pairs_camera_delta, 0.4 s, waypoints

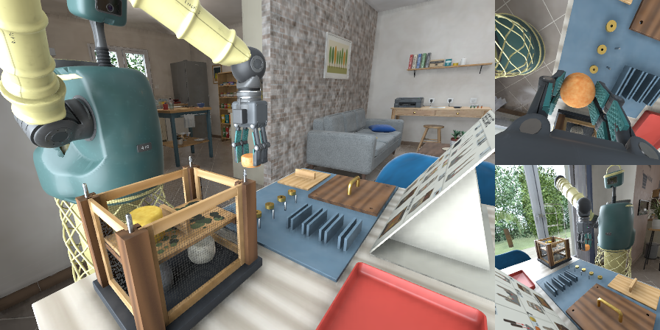R 9 -23 648, 3 96 28, 76 16 -63, 53. Base. Camera 328, -3 -96 -29

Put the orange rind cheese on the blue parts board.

position x=+32 y=+45 z=+81 rotation rx=+0.2 ry=+0.0 rz=-0.4 grip=-4 | base forward=+0 left=+0 turn_left=+0.0
